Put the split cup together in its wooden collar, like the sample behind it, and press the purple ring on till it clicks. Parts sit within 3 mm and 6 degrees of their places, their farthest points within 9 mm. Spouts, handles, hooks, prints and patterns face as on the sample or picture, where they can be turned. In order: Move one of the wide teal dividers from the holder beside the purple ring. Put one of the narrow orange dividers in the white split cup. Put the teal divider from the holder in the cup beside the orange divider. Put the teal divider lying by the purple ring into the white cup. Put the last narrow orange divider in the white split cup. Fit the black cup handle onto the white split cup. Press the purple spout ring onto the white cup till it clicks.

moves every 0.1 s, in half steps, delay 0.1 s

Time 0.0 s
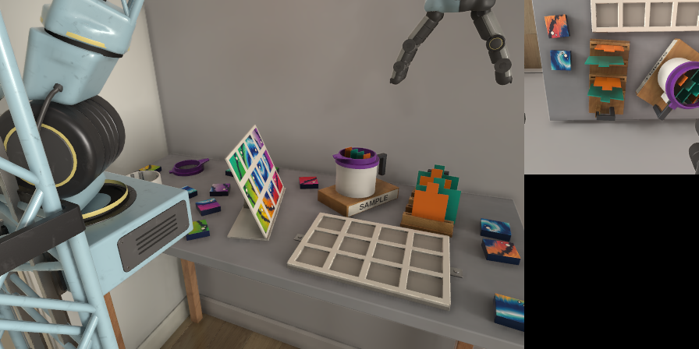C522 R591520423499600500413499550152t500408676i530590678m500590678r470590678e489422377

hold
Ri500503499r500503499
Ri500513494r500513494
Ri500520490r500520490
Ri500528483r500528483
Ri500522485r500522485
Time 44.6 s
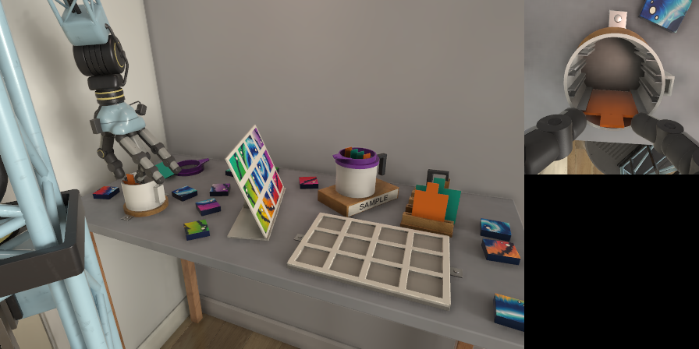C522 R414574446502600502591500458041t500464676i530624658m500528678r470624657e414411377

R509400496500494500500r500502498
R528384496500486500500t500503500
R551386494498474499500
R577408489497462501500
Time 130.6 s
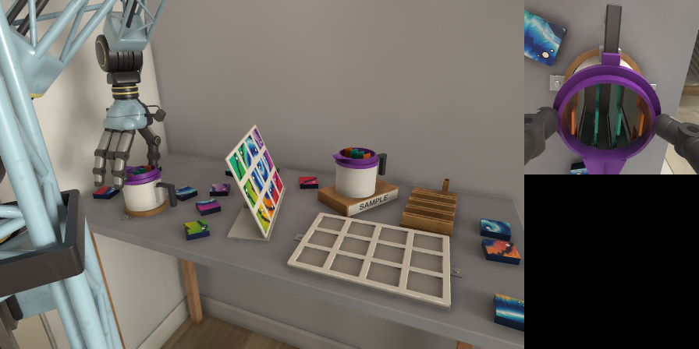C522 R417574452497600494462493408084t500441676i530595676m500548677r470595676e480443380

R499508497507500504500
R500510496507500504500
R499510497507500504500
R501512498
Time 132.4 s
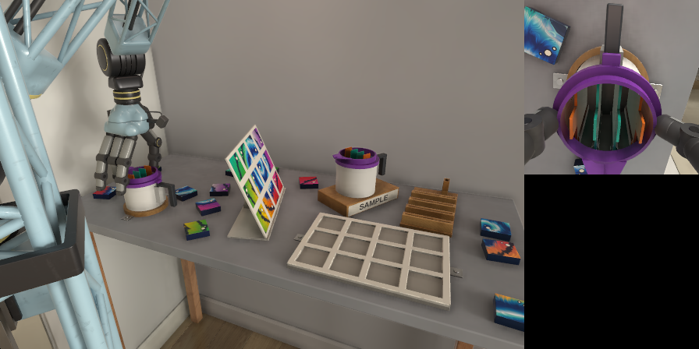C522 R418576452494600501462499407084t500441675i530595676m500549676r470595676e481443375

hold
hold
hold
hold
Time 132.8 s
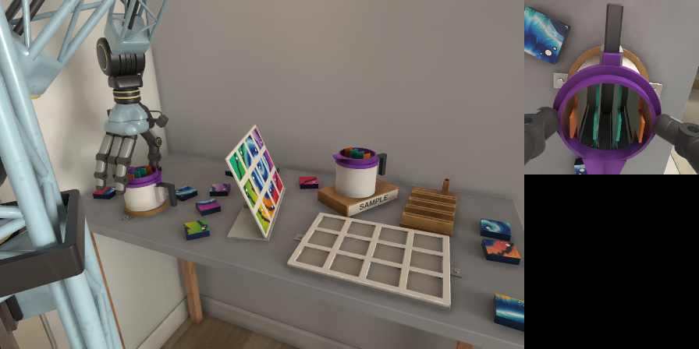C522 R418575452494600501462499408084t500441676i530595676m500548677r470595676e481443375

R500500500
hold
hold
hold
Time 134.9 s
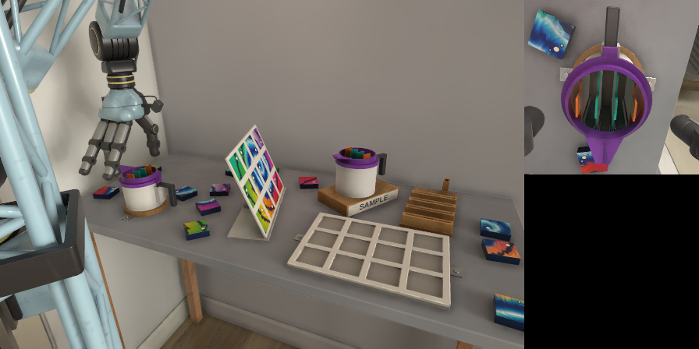C522 R417565452497600501462500408117t500426676i530619662m500566678r470624657e478438371

R498444499t500503500i500505496r500502498
R498464499499502497500t500503500
R502484501t500503500
R500494500498500499500t500504500
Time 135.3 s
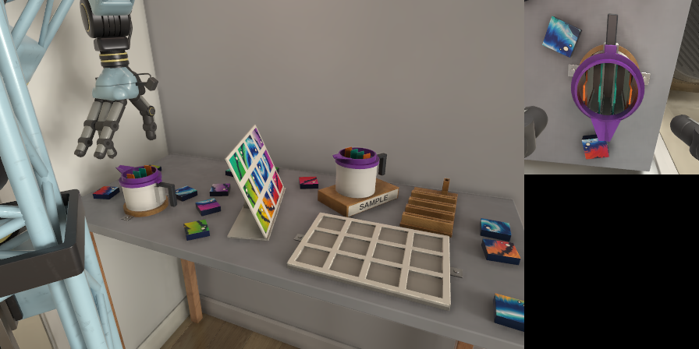C522 R417555452500600501461500408114t500429676i530625657m500566678r470622659e474434365

hold
hold
hold
hold
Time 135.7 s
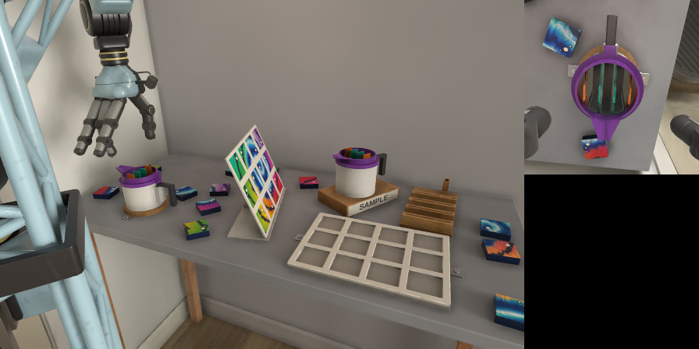C522 R417554452500600500462500408111t500432676i530625657m500566678r470622659e474434365

hold
hold
hold
hold
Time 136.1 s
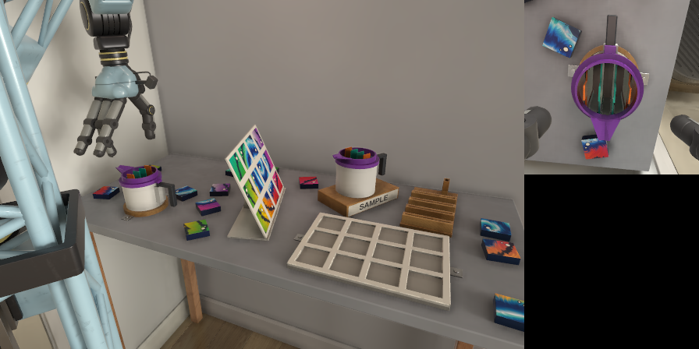C522 R417554452500600500462500408110t500432676i530625657m500566678r470622659e474434365

hold
hold
hold
hold
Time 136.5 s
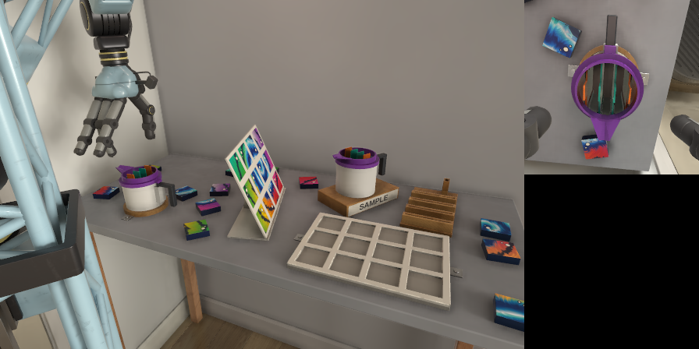C522 R417554452500600500462500408110t500432676i530625657m500566678r470622659e474434365

done
